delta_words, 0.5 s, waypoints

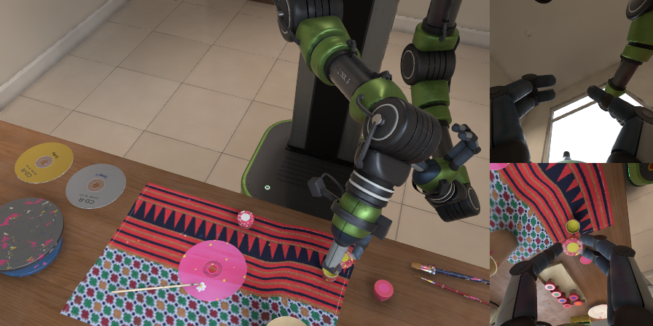R 162 618 370, 0 100 0, 64 0 77, 25, tips 0 -20 146, 12 21 147, -12 21 147. L 381 567 612, -12 -99 8, -98 11 -17, 42, tips 0 30 129, 12 -29 131, -12 -29 131. Camera 702, 1 73 68, 100 -1 0

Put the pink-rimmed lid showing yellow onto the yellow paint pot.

R down 1 tipaway 0 close 14t500506498i500494498m500495498 L right 29 down 42 near 47 tipaway 13 cw 6 tipleft 15 open 1t500500500i500500500m500500500
